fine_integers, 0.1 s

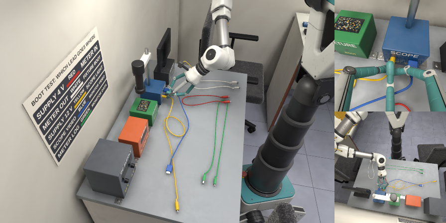R 474 -265 844, 64 -13 -76, -56 -76 -33, 10, tips 0 -5 196, -1 8 194, 18 -10 178. Base. Camera 624 592 1635, -12 -69 -71, -99 16 0
47399,-26464,84439,-26470,10388,-10361,993,0,-509,19619,-62,847,19444,1776,-1029,17829,0,0,0

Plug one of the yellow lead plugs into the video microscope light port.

48241,-27436,84382,-26457,10532,-10518,660,0,66,19428,-597,-431,19004,1773,-1023,17823,-2,-14,0
